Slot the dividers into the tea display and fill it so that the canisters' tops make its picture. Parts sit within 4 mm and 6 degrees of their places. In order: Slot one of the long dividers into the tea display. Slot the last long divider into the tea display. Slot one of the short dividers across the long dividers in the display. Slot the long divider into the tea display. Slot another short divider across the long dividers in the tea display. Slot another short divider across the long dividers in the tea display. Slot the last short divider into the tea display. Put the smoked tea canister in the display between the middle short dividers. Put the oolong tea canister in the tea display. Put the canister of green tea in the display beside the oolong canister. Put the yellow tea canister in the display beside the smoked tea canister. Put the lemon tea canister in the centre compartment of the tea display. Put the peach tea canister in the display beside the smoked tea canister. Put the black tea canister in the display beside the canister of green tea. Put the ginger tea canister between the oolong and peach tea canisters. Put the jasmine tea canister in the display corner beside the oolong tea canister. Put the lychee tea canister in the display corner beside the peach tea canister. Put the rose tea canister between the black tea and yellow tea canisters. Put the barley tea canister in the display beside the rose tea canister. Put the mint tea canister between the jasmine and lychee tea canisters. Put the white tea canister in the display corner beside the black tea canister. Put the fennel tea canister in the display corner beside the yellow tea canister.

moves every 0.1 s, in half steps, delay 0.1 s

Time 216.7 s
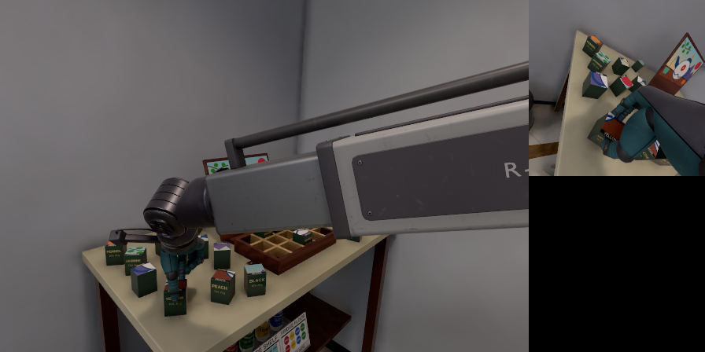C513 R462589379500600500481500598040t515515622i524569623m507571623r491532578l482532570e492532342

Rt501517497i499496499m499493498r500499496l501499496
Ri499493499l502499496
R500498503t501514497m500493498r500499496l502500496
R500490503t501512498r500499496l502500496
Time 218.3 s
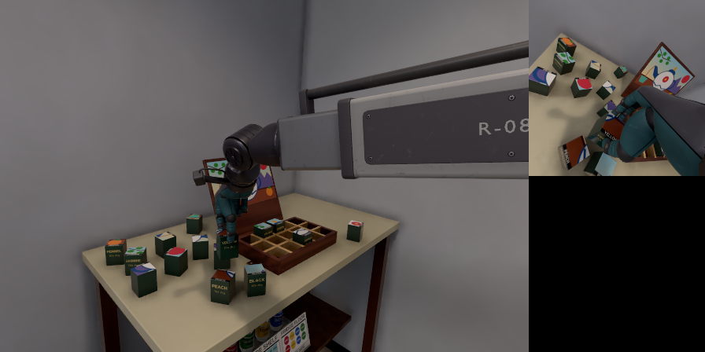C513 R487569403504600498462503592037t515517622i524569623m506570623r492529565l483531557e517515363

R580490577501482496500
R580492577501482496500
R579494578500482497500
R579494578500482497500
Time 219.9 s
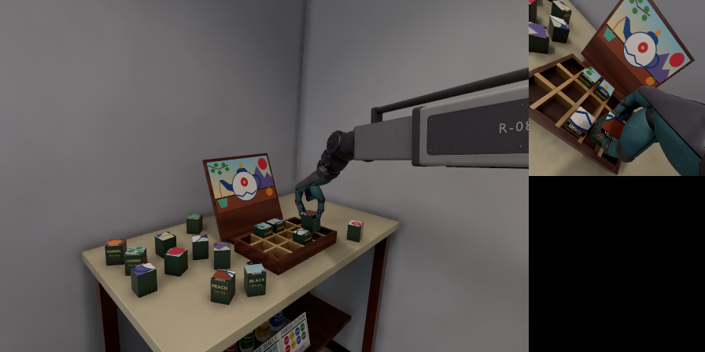C513 R540576454513599501428509569037t515517622i524569623m506570623r492528565l484531556e563519413

R500504500
R500502500
hold
hold
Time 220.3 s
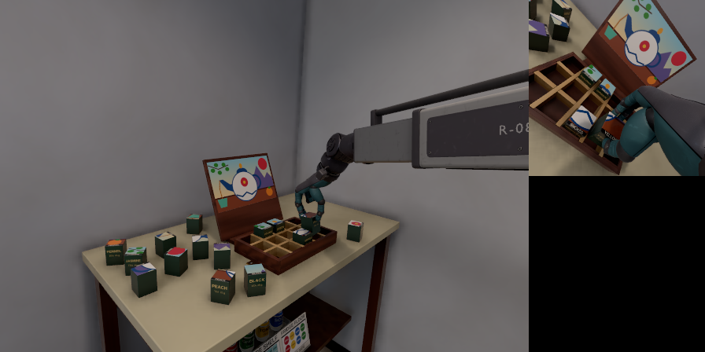C513 R540577454513599501428509569037t515517622i524569623m506570623r492528565l484531556e563520413

hold
R502500501
R504502501
R508504499503502500500
R511506498
R508506499503502500500
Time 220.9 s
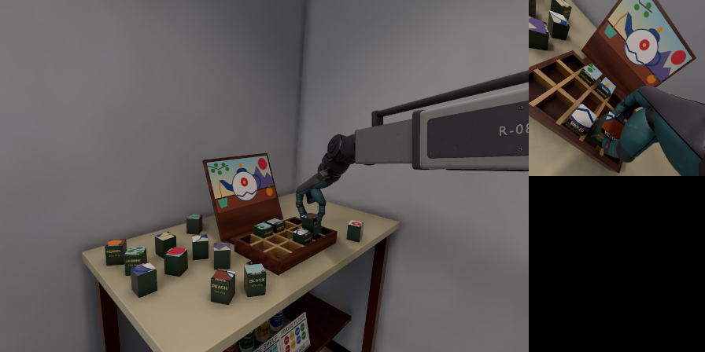C513 R541578453513599502429508570037t515517622i524569623m506570623r492528565l484531556e563521413

R504508501
R502508501
R497506500
R496504502
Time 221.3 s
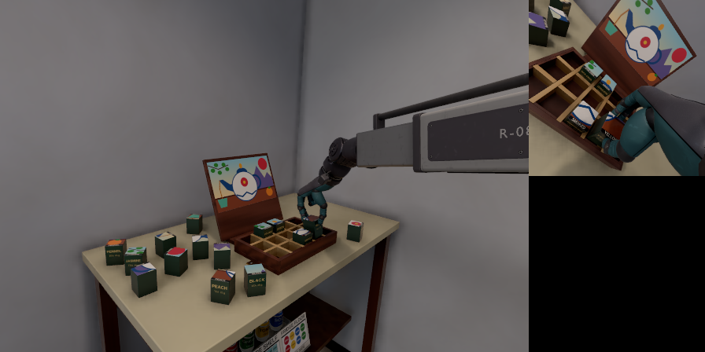C513 R542579453513599503429507570037t515517622i524569623m506570623r492528565l484531556e564522412

R497506500
R502508501499500502500
R506510502501500506500
R509510502500500510500
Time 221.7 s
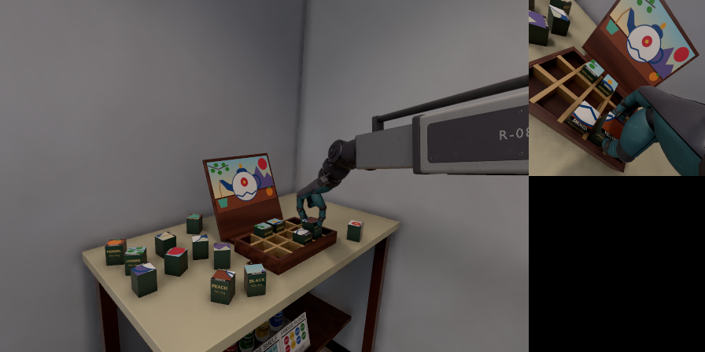C513 R541581453512599503429507570037t515517622i524569623m506570623r492528565l484531556e563524412

R509510502499500512500
R509510502499500512500t500510499m500494498l500500501
R509510502500500510500
R506510502500500510500
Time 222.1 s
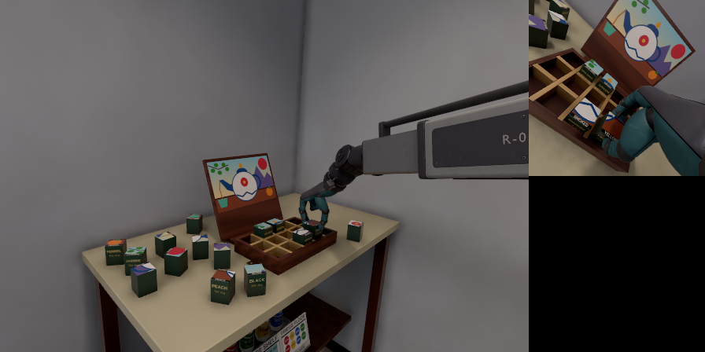C513 R543583454505600503429501570037t515517622i524569623m507569623r492528565l483531556e568527412

R504510501500500507500
R502512501
R500512500
R500512500
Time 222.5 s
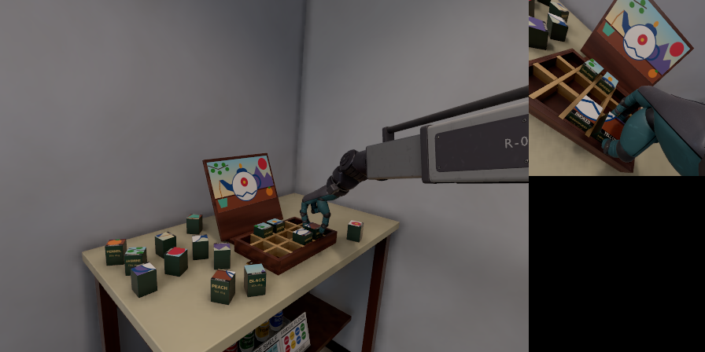C513 R543586454501600503428499570037t515517623i524569623m507569623r492528564l483531556e570529412

hold
hold
hold
R500502503t500508499i499496500m500496499
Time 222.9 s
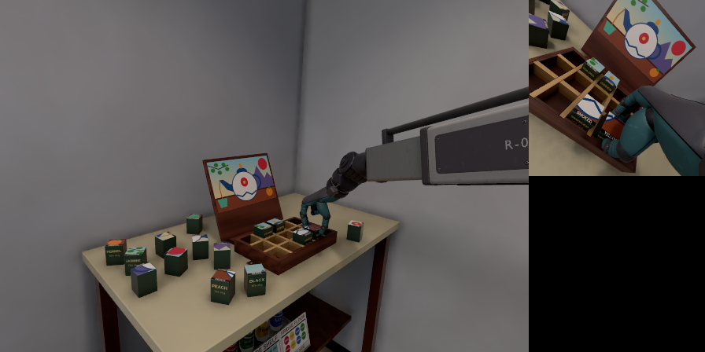C513 R543587453501600503429499570037t515517622i524569623m507569623r492528564l483531556e570531412

Rt500503500i500499500m500499500r500500499
Rt500499500i500501500m500501500r500500501l500500499
Rr500500499l500500499
Rt500499500i500501500m500501500r500500499l500500501
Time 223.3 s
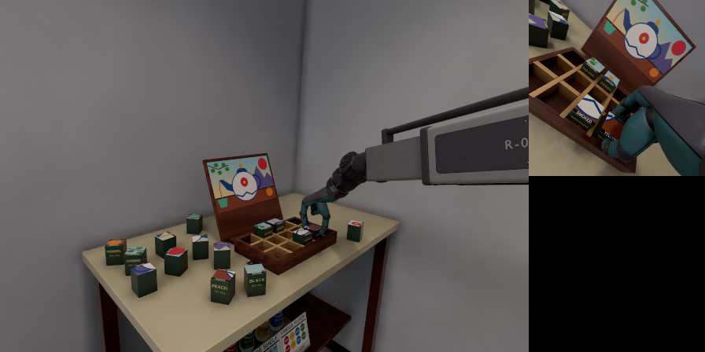C513 R543587453501600502428499570040t515516623i524570623m507570623r492528565l483531556e570531412

Rt500499500i500501500m500501500r500500499l500500501
Rt500497500i500503500m500503500
Rt500494500i500508500m500509500r500500503l500500502
Rt500493500i500512500m500512500r499501506l500500508
Rt500492500i500514500m500513500l500500510
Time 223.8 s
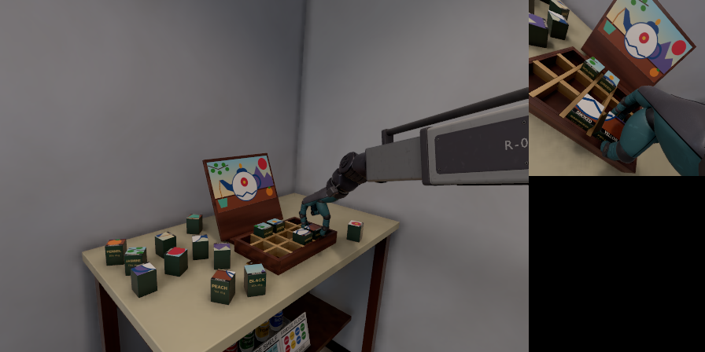C513 R543587454501600503428499570050t515511623i524576623m507576623r492528566l483531557e570531412

Rr499502509
Rt500498500l500501506
Rt500501500r500502504l500501506
R500498500t500502499r500501503l500501504
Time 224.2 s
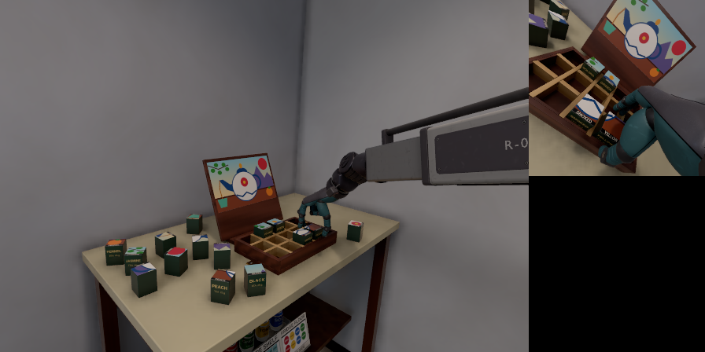C513 R543587454501600503428499570066t515505623i524587623m507587623r491530576l482531567e570531412

hold
R500496500l500501502
R500492503
R500482503
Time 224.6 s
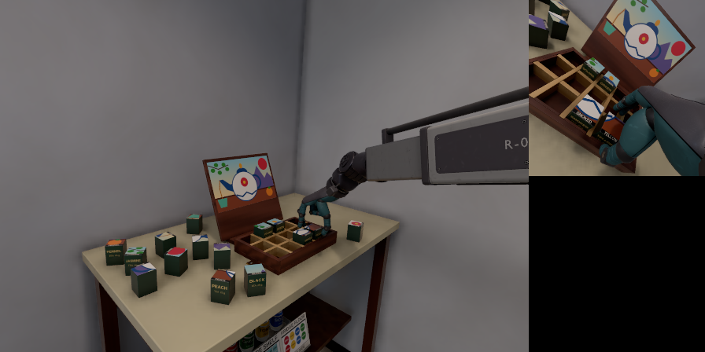C513 R543586453501600503428499570065t515508622i524588623m507587623r491531578l482532570e570530412

R503474502500502500500
R511476506500510500500
R522484511500522500500
R531492515500530500500
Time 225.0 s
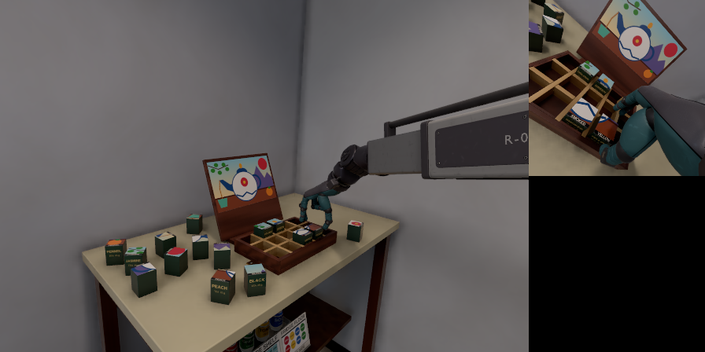C513 R544581454501600503432499573065t515508622i524588623m507587623r491531578l482532570e571527412

R537494517500536500500
R540496520500538500500
R540496520498538499500
R539496521498538499500
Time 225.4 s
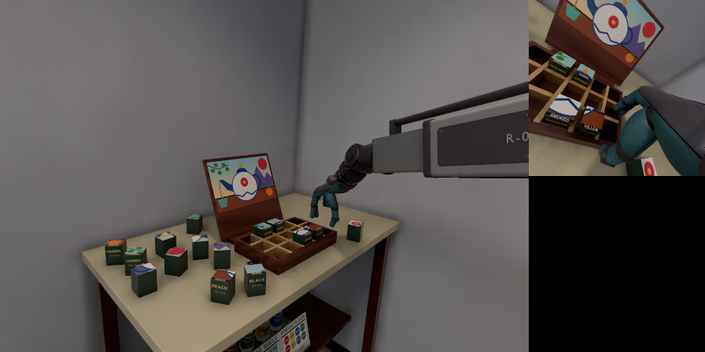C513 R552580458501600502453499588065t515508622i524588623m507587623r491531578l482532570e573525410

R539494521500538500500
R540494520500538500500
R538496519500538500500
R538496519498538499500
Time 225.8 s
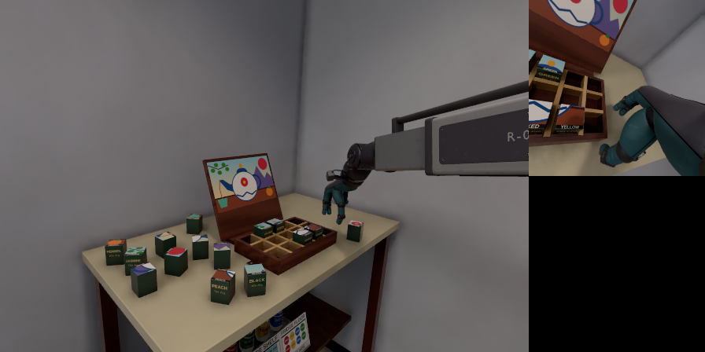C513 R560579462501600501478499598065t515508622i524588623m507587623r491531578l482532570e574524411

R540496520498538499500
R540496520500538500500
R540496520500538500500
R538496519500538500500
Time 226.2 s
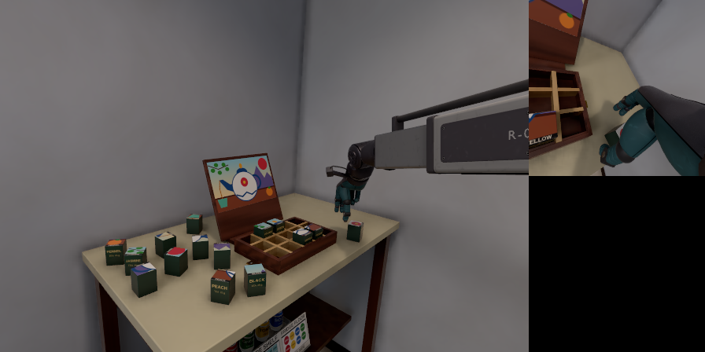C513 R569578465500600501506499600065t515507622i524588623m507587623r491531578l482532570e575523413

R537496520501538498500
R537496520500538497500
R538496519498538499500
R535496516500534500500
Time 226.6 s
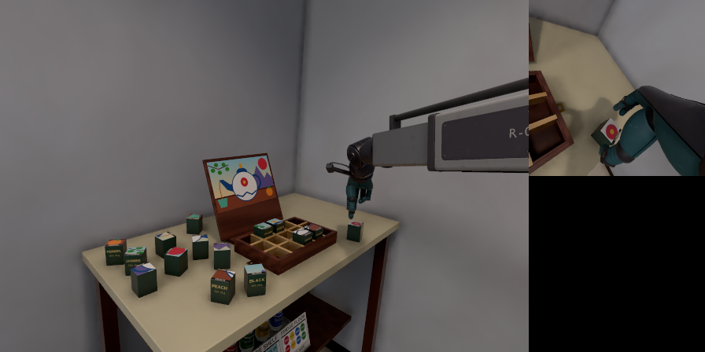C513 R577577469500600500533500595065t515507622i524588623m507587623r491531578l482532570e575523417

R529500514500528500500
R519512512500518500500
R510522507500510500500
R503520502
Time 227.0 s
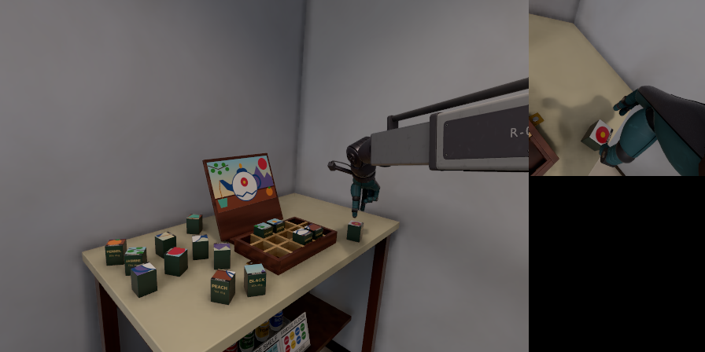C513 R582578472499600500549500587065t515507622i524588623m507587623r491531578l482532570e576523421

R500512500
hold
hold
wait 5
R500510500t500502500m500496500
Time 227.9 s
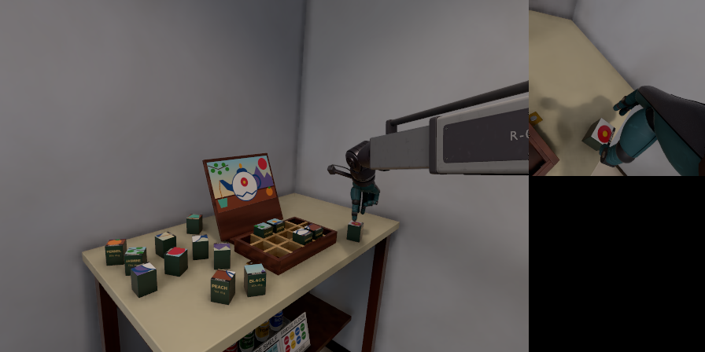C513 R582581472500600500549500587065t515507622i524588623m507587623r491531578l482532570e576526422

R500520500t500504500i500498500m500495500
R500526500
R500528500t500504500i500497500m500495500
R500526500i500497500m500495500
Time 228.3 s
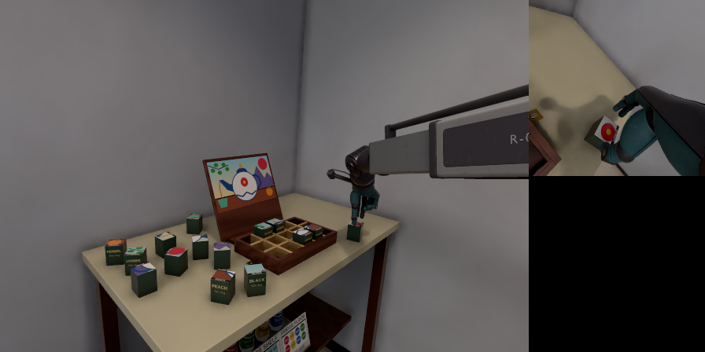C513 R582585472500600500550500587058t515511622i524586623m507582623r491531578l482532570e576528421

R499522502t500502500i500496500m500495500
R499516502t500502500m500495500
R502510501t500503500i500497500m500494500
Rt500503500i500497500m500494500
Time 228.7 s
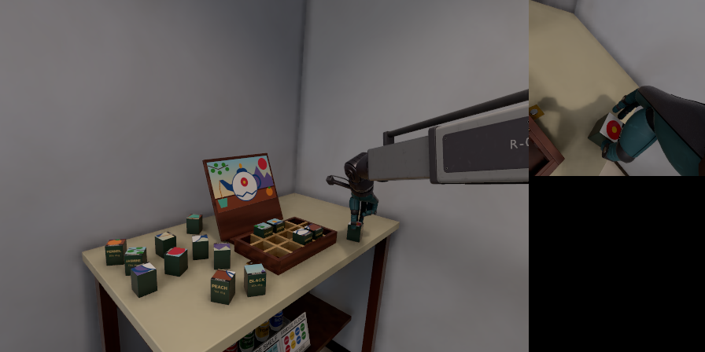C513 R582589472500600500549500587050t515514622i524582623m507576623r491531578l482532570e575532422

Rt500503500i500497500m500494500
Rt500503500i500497500m500494500
Rt500503500i500497500m500494500
Rt500499500i500496500m500500499
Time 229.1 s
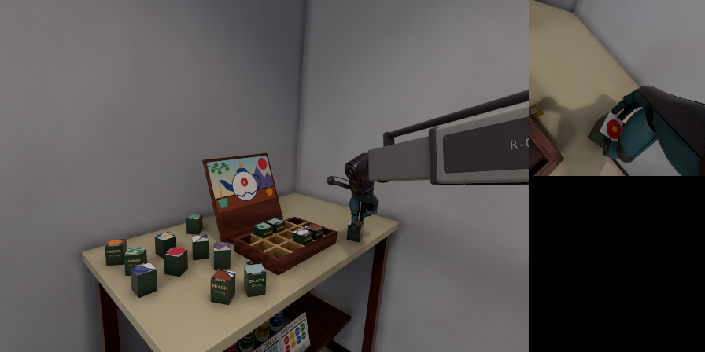C513 R582589472500600500549500587043t515516622i524578623m507570623r491531578l482532570e576533422

Ri500495500
Ri500494500
Ri500493500
Ri500493500
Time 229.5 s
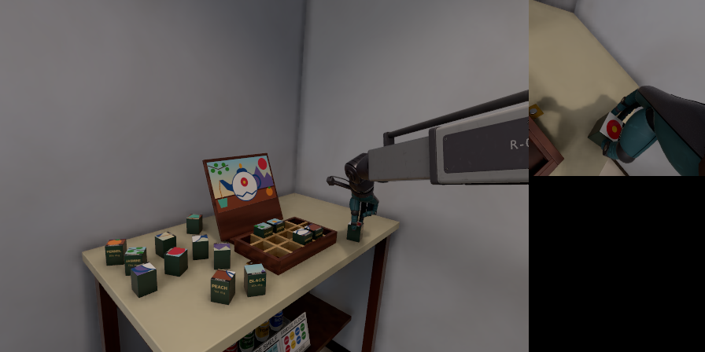C513 R582589472500600500549500587042t515515622i524572623m507571623r491531578l482532570e576533422

Ri500493500
Rt500503500i500498500
Rt500508499i499497499m499498500r500500498l501500499
Rt501514498i499495499m499495499r500499496l501499496
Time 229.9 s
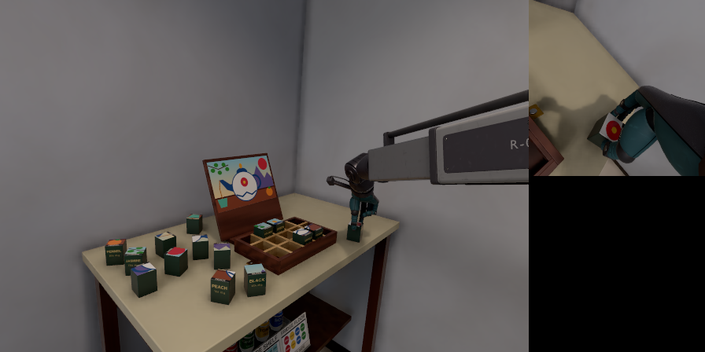C513 R582589472500600500549500587040t515514622i524568624m507571622r491531578l482532570e576533422

Rt501514498i499493499l502499496
Rt501514497i499490498m500494498r500499496l502499496
Rm500493498r500499496l502500496
Rr500499496l501499496
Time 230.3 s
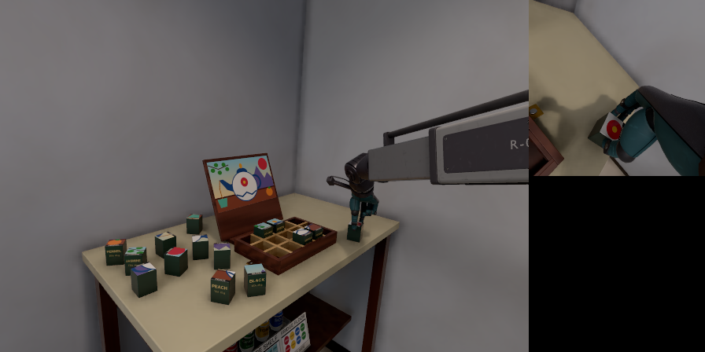C513 R582589472500600500549500587037t515517622i524569623m506569622r492530574l483531565e576533422

Rm500494499r500499496l501499496
Rm500495499r500499496l500499496
hold
R499492502t502513498i499492499r500499496l500500498
R497482500r500499496l501501498
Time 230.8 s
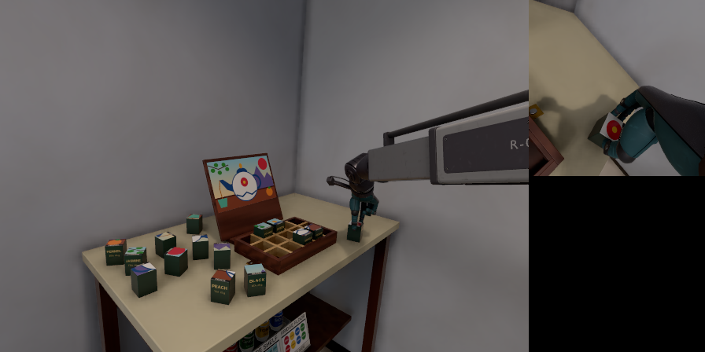C513 R582589472500600500549500587037t515516622i524568623m506569623r492529570l483530560e576533422

R490466497m500496499r500500496
R476454492499504502500t501512499i499492499r500500496l500501499
R450450483498508503500l500500499
R425452474499510504500r500500497
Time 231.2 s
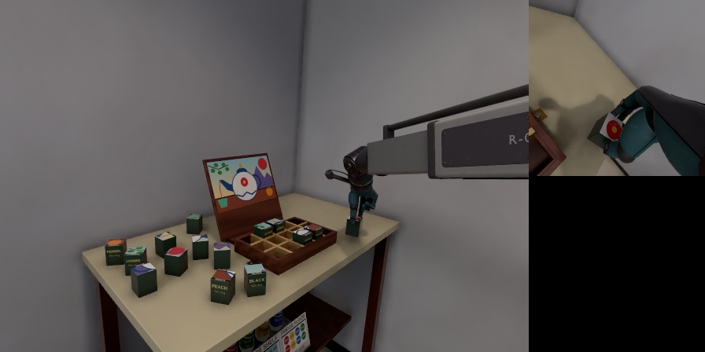C513 R580583471499600500550500586037t515516622i524568624m507569623r492529566l484531557e573527421

R413456470499512504500
R408458469498512506500t502512498i499493499
R408462469497512508500
R410462470500512507500
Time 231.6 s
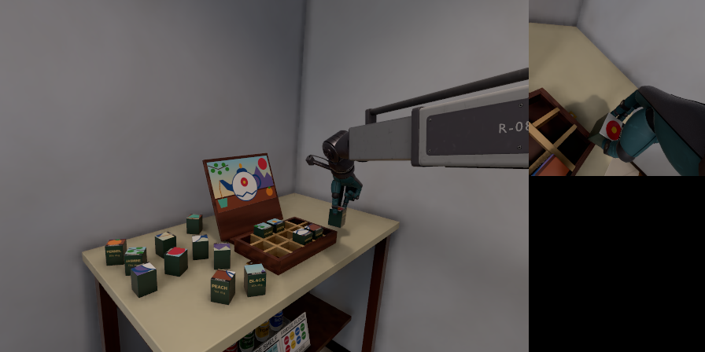C513 R562573465496600500557503582037t515516623i524568624m507569623r492528565l483531556e559519416

R408464469500512507500
R408468469498512506500
R407476468497512508500
R411488469498512506500
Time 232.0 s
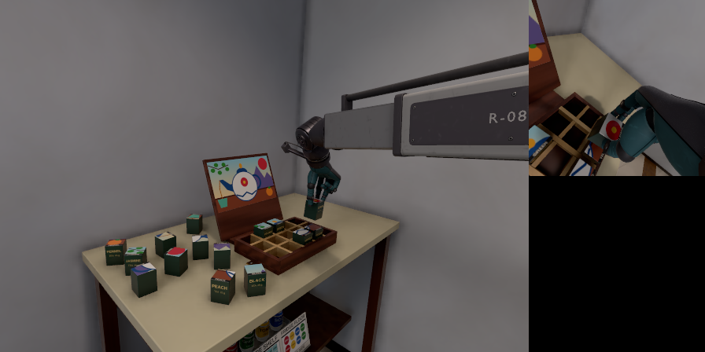C513 R543566458491600500564506576037t515516623i524568624m507569623r492528565l483531556e542512412

R434518478499510504500
R464548488499506504500
R487558498
R500548500
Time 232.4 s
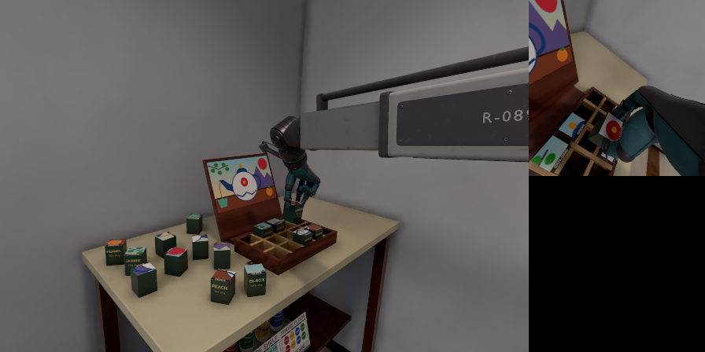C513 R528569453488599500569508572037t515516623i524568624m507569623r492528565l483531556e530514409

R502530501
R502516501
R502506501
R503504502
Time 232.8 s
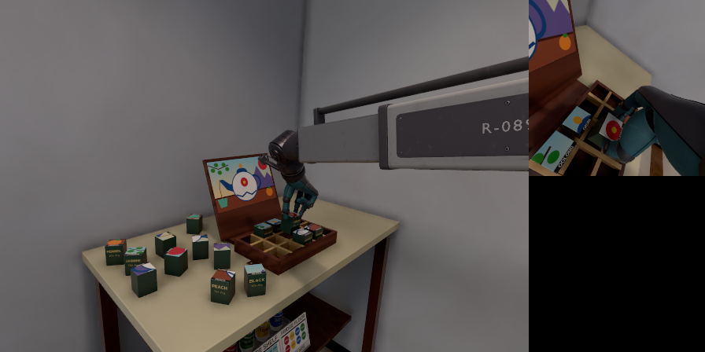C513 R528576453487599500569509572037t515516623i524568624m507569623r492528565l483531556e530521409

hold
R502500501
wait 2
R500500500
R498504499500502503500
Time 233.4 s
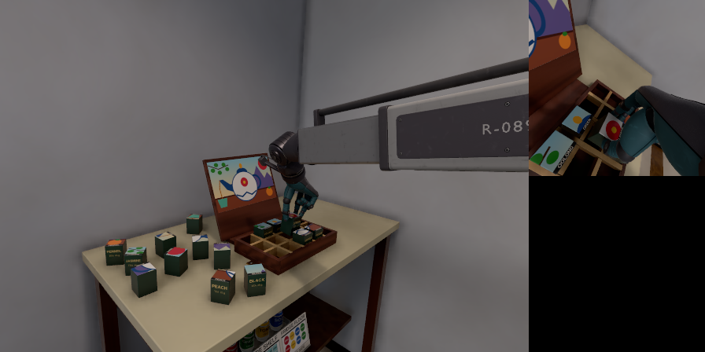C513 R528577453487599500569509572037t515516623i524568624m507569623r492528565l483531556e530521409

R496508499
R497508500
R502506501
R506506502
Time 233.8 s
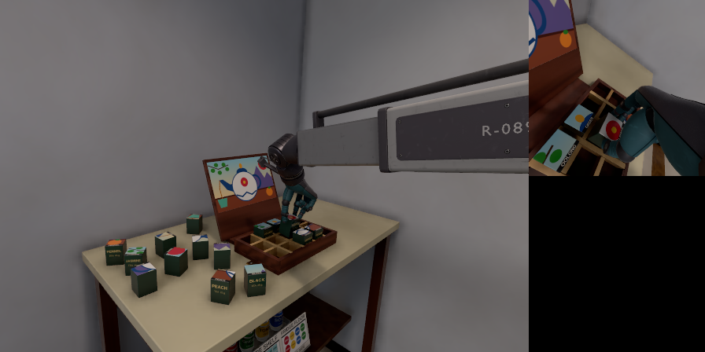C513 R527579453486599500570510571037t515516623i524568624m507569623r492528565l483531556e530522409

R506506502
R502508501
R497510500500500497500
R494510501500500493500
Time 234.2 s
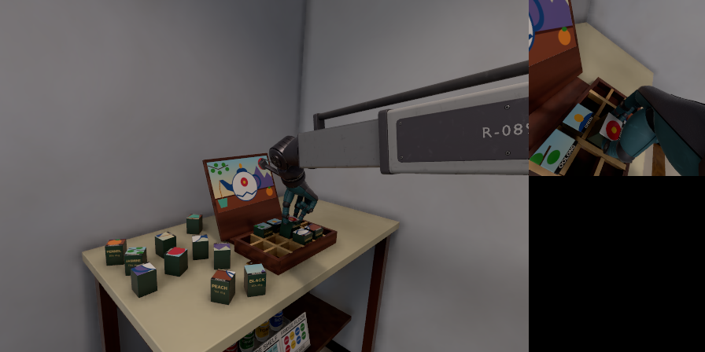C513 R528580453486599500570510571037t515516623i524568624m507569623r492528565l483531556e530523409

R494508501502500491500
R494508501500500490500
R494510501501500488500
R494510501501500488500
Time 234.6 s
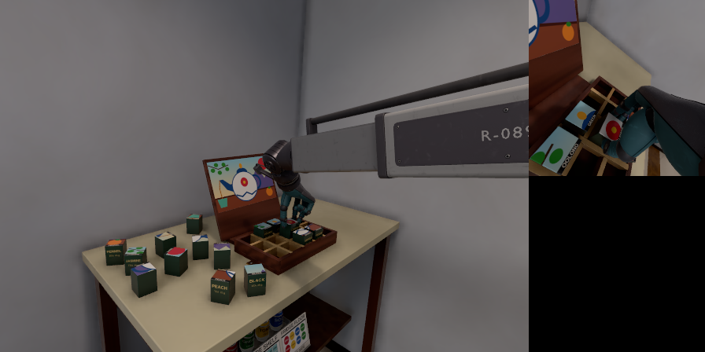C513 R527582453493600501570505571037t515516623i524568624m507569623r492528565l483531556e527526409

R494510501500500490500
R497512500
R502512501
R502512501
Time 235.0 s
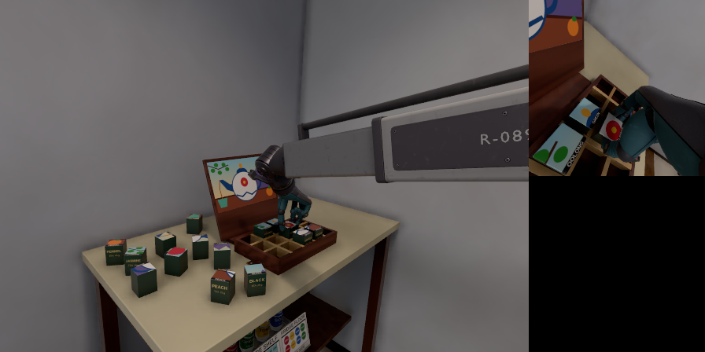C513 R526585453498600501570501571037t515516623i524568624m507569623r492528565l483531556e523529409

R502510501
hold
hold
R502500501
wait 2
Rt503512498r500501498
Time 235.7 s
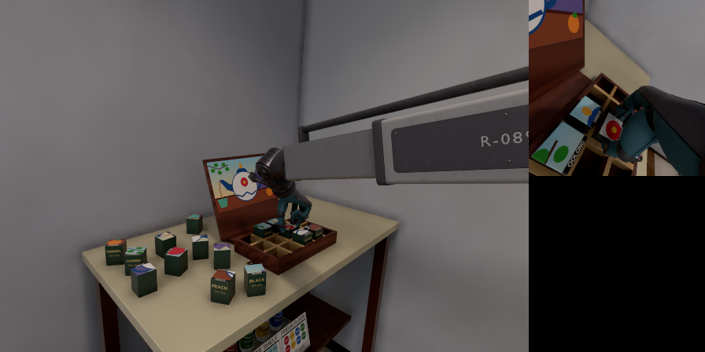C513 R526586453498600501570501571037t515516623i524568624m507569623r492528565l483531556e523530409

hold
hold
hold
hold
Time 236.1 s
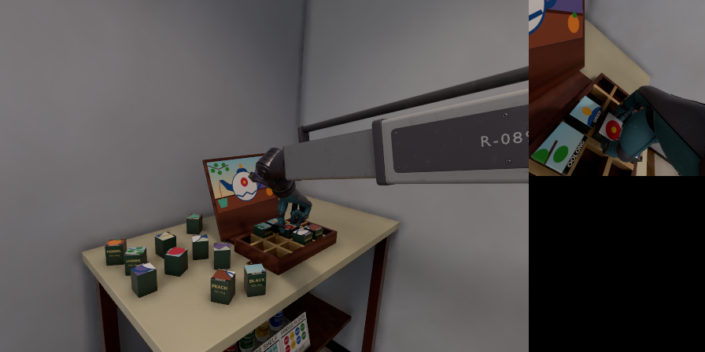C513 R526586453498600501570501571037t517516623i524568624m507568623r492529564l483531556e523530409

Rt501510498i499495499m500498499
Rt500504500i499498500m500499500r500500499
R500502500t500499500i500501500m500501500r500500501
Rr499500500
Ri500501500m500501500r500500499
Rt500499500i500501500m500501500r500500499
Rt500498500i500502500m500503500
Rt500494499i500506499m500507500r500500503l500500502
Rt499493499i500512499m500511500r499501507l500500508
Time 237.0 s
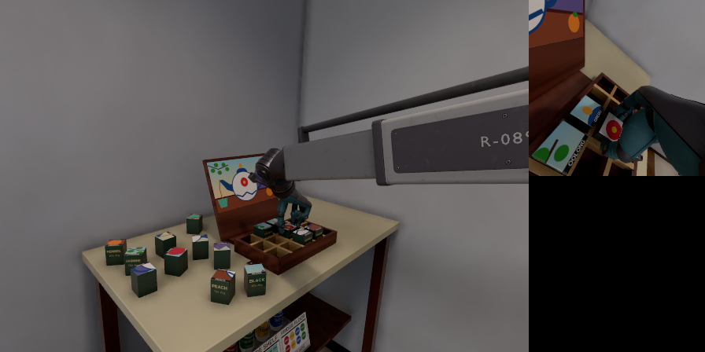C513 R526586453498600501570501571043t516513623i524570624m507571623r492529565l483531556e523531409

Rt499492499i500515499m500513500r499501505l499500507
Rt499493500i500513500m500511500r499500503l499501510
Rt499497500r500501503
Rt500500501r500501503
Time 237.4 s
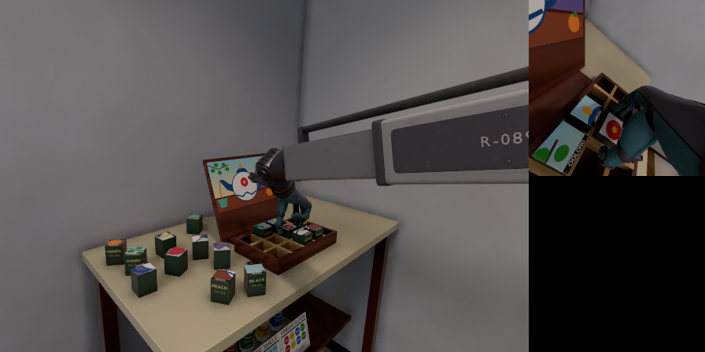C513 R526586453498600501570501571067t515504622i524586623m507585623r492530571l482531565e523531409

Rt500502500r500501503
R500498503t500503500r500501503l501501502
R500494503t500503500l501501502
R502492501r500501502l501501502
